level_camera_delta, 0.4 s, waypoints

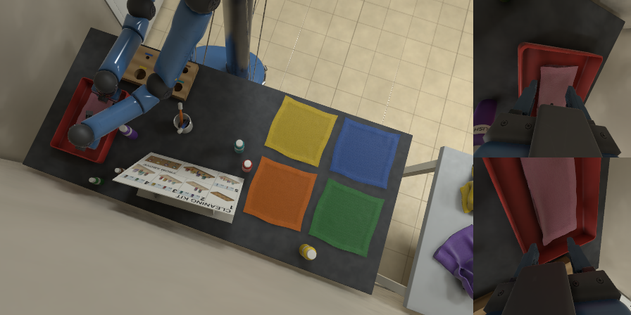R -538 1094 452, -40 91 14, -86 -42 30, 58. L -604 1094 264, -39 91 14, -85 -42 31, 59. Base. Camera 1188, 0 98 18, 100 0 0

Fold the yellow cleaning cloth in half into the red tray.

R500499500501500501500 L500498500500500501500 B500500500
